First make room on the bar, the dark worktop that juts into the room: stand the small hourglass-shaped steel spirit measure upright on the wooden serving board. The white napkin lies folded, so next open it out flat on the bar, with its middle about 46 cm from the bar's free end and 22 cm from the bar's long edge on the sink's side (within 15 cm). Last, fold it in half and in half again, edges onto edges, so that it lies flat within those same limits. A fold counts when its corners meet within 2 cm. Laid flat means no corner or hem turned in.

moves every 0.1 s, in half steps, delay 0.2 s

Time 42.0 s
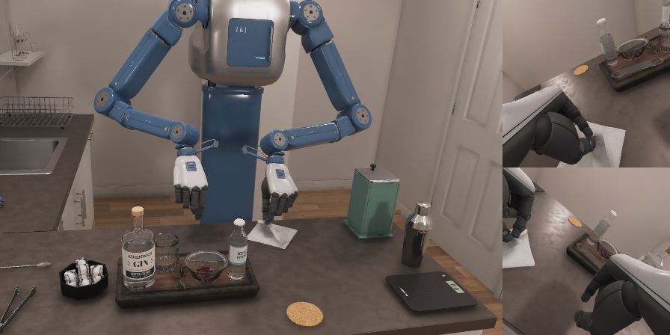C520 R464676602500600500530500405008t521545676i522587678m509562605r486557593l469555584e367609700 L529679607483598493463500593000t521443676i524422677m509437592r485440582l469442574e616610708

L564504529489498530500e570466576
R500498503 L555508527488500527500
L546510523491500521500
L528506513494500513500
L511502506
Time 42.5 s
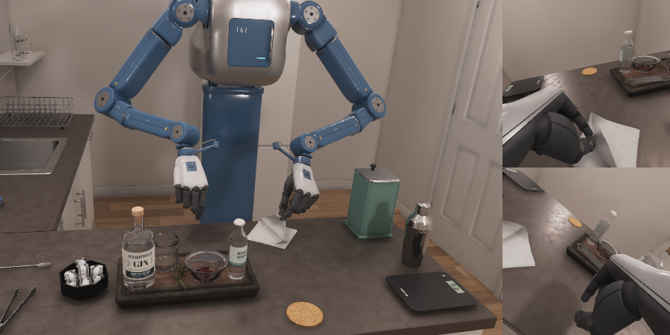C520 R464675602500600500530500405008t521545676i522587678m509562605r486557593l469555584e367609700 L544679613460590484462500593000t522443676i524422677m509437592r485440582l469442574e635602728

hold
hold
hold
hold
hold
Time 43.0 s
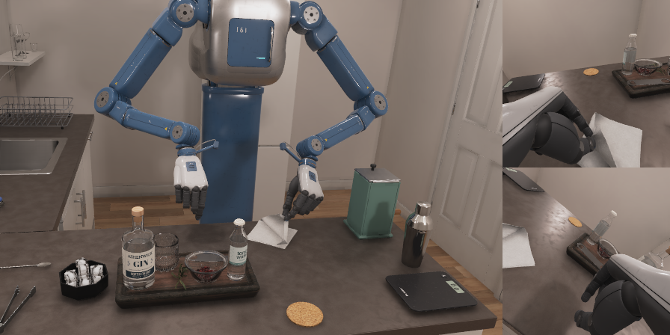C520 R464676601500600500530500405008t521545676i522587678m509562605r486557593l469555584e367609700 L546679614456588482462500593000t522443676i524422677m509437592r485440582l469442574e638600732

L499500502
hold
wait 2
R529502503500498500500
R559506504500496500500
R586510503500494500500 L500498503
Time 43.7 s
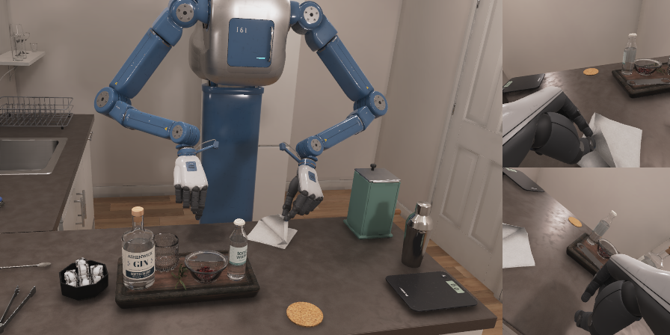C520 R464676601500600500530500405008t521545676i522587678m509562605r486557593l469555584e367609700 L546680614456588482462500593000t522443676i524422677m509437592r485440582l469442574e637600732

R602510501500492500500
R611512503499490502500
R611512503497490500500
R607514505498492499500e584530471
R603514504500492497500
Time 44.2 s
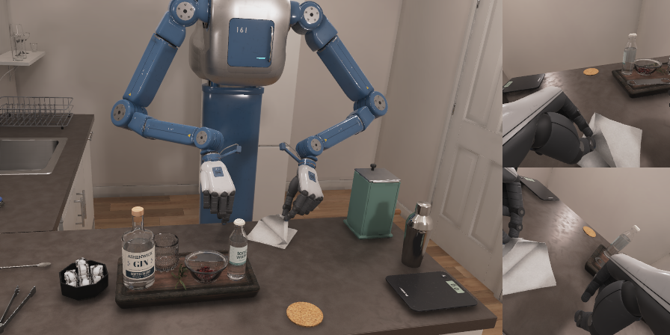C520 R489679602499600501537501407008t521545676i522587678m509562605r486557593l469555584e384618695 L546680614456588482462500593000t522443676i524422677m509437592r485440582l469442574e637600732

R587522504498494499500
R569532505498496499500
R546538504
R527538504
R512524505
